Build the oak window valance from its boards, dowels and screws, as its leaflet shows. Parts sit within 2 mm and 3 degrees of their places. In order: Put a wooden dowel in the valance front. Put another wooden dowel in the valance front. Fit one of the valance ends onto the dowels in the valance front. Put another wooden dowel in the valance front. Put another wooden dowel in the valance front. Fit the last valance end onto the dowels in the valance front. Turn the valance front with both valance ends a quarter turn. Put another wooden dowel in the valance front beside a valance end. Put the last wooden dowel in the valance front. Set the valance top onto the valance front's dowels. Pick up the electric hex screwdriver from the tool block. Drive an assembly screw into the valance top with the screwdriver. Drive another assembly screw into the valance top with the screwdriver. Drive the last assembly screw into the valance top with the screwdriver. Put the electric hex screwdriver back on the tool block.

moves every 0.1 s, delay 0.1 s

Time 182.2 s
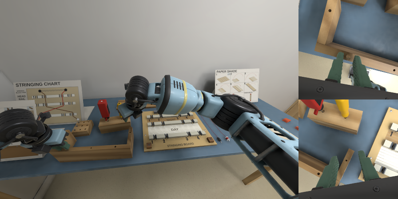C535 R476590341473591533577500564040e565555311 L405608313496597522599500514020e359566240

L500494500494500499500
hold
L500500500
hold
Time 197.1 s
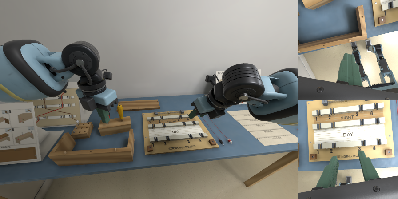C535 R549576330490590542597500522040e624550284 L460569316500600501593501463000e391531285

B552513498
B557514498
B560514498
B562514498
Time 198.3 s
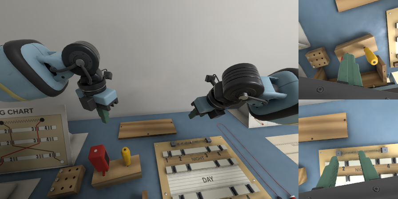C535 R550576329490591541597500522040e625550281 L460570316500600500593500463000e392531282

hold
hold
hold
hold
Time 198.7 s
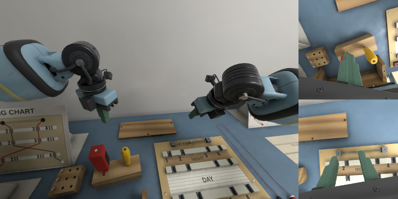C535 R550576330490590542597500522040e624550283 L460570316500600501593500463000e392531284

hold
hold
hold
Le500494498
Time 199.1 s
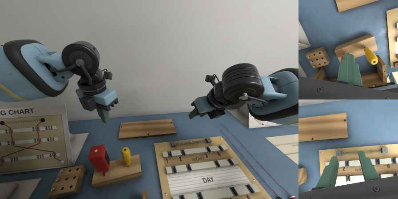C535 R550576330490590542597500522040e624550283 L460570316500600501593500463000e392531284

Le500484495
L500500500e500476492
Le501477492
Le501477491
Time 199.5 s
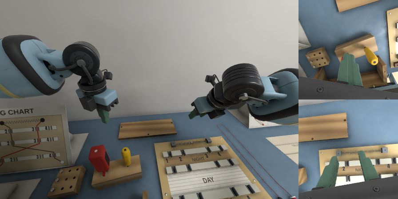C535 R550576329490590542597500522040e625550283 L460570316500600501593501463000e392525281

Le503476491
Re500499500 Le504479492
hold
hold
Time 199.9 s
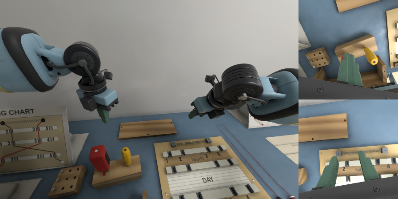C535 R550576330490590542597500522040e625549283 L460570316500600501593501463000e393515278

hold
hold
hold
R500500500500500500540 L501511507502498499540
R499502501500500500540 L501523514504496497540
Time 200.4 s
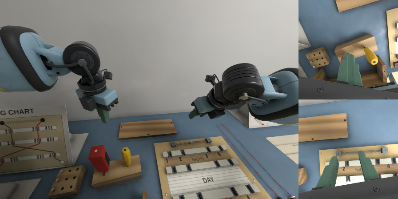C535 R550576329490590542597500522040e625549283 L460570317500600501593501463000e393515278

R495512507499499501540 L502533521506495495540
R491522514499499502540 L502539526508493495540e498516506
R487533520498499503537 L502542527508493495540
R484540524498498504500 L503542527508493494540
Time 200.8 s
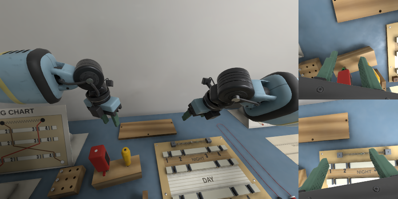C535 R548581333489591541597502523087e624552284 L461583325505599509595498470049e392521280

R483543526498498504500 L503543528508492494540
R483544526497498504500 L502542528509492494532
R483543526498498504500 L502542528509493494500
R483543525498498504500 L503542527509493494500
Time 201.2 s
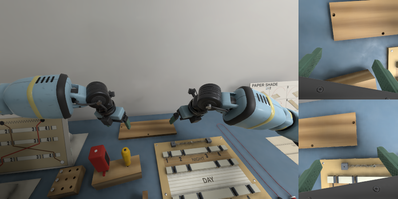C535 R541599344482592536596509525110e618561288 L462602336512597522598493480107e392531284

R484541523498498504500 L502539525508493495500e505522507
R486537520499498503500 L501535521507494495500e506519506
R490529514499498502500 L501527514505496497500
R495522508 L501520508503498498500
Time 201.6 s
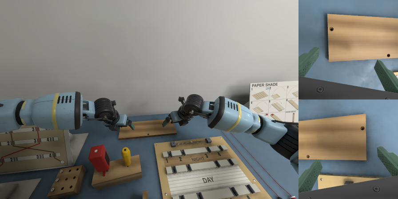C535 R534617354477592533595514528110e610570292 L463619347517593534598486489110e394542287

R498511504500500501500 L501510504
L500503501
hold
hold
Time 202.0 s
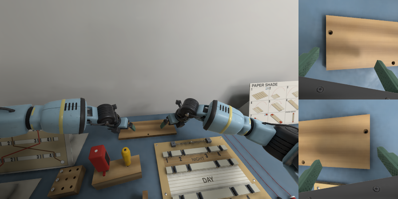C535 R532623356475592532594516529110e608573293 L463625349518591537598485490110e395545288

R499507499 L500506499
R499512499 L501511498500499500500
R499515499 L502514499
R499514500 L501513500
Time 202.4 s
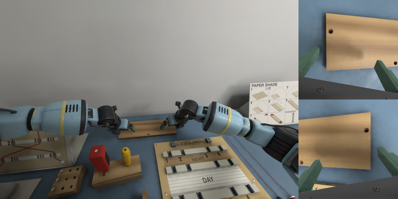C535 R532626356475592532594516529110e608574293 L463627349517591537598485490110e395547288

R498512500 L501513500
R497509500 L502509501
R497507500 L504506501
R496504500 L505505500
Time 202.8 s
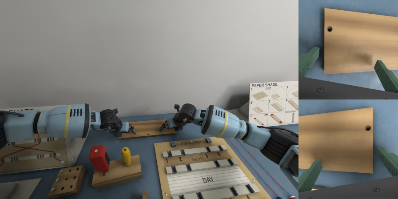C535 R531632356475592532594516529110e606577293 L464632349517591537598485491110e397551289

R494502499 L507502501
R492501499 L507500501
R492500499 L508499501
R489499498 L510499500
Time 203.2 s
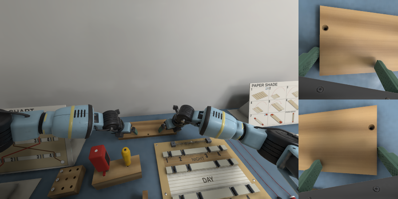C535 R530633356476592532595515528110e605577293 L465634349516592537599486491110e398551290

L511499500
hold
L510498500500503497500
hold
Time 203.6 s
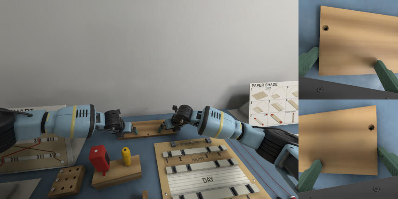C535 R530633356478592532596513526110e604577294 L466634350514592537599488493110e399551290

hold
R489485497e500492503 L511485499
R488471497e501487505 L512471499
R487460497e501484505 L513459500e499477499
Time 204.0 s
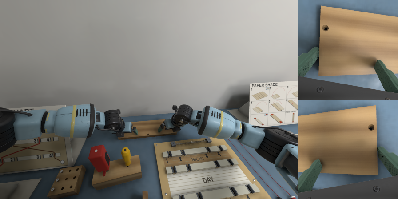C535 R530629356479592532596513526110e605574294 L466630349514592536599487494110e399548290

R486457496 L514457499
R486454497 L514454499
R486455496 L514455499
R486454496 L514454499
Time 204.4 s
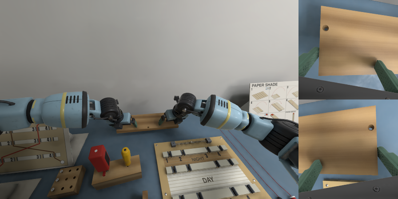C535 R530612356480592532596513525110e605567297 L466613350513592536599488495110e397538288

R485454496 L513454498e500479496
R481456493 L509455496e497478493
R476457491 L504457494
R468461487501496504500 L496461491
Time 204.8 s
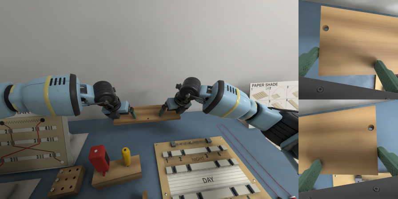C535 R529596355480592532596513525110e604561298 L465597349513592536599488495110e395531286

R461467483 L488467487501506497500
R456471480 L483471484
R453475478 L481475482
R452478478500496505500 L479477482
